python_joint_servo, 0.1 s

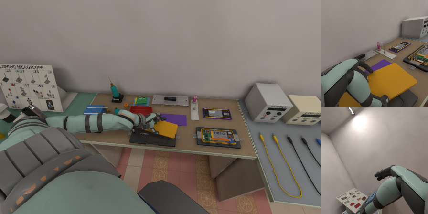R joints -35 14 -3 112 43 52 19, 296 -392 160, 100 6 8, 2 -93 36, 81, tips 13 -10 103, 18 89 104, 3 90 105. L joints -10 67 -21 126 32 -40 95, 362 286 95, 16 -51 -84, -96 -29 0, 42, tips 13 -5 101, 12 -80 100, 5 -38 53. Torso joints 283. Base. Head 37 45. Camera 98 50 658, 50 42 -76, 60 -80 -5
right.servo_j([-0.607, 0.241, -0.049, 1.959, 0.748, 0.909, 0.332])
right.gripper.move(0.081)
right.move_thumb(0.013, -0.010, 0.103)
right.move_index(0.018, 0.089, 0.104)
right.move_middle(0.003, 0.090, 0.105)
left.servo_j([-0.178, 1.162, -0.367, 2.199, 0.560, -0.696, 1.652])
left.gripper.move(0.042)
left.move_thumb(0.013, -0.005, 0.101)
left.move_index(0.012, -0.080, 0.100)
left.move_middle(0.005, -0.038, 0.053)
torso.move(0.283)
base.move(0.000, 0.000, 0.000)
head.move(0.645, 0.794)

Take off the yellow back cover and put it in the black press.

left.servo_j([-0.262, 1.212, -0.362, 2.116, 0.522, -0.490, 1.558])
left.gripper.move(0.027)
left.move_thumb(0.012, -0.035, 0.091)
left.move_index(0.016, -0.042, 0.091)
head.move(0.644, 0.793)
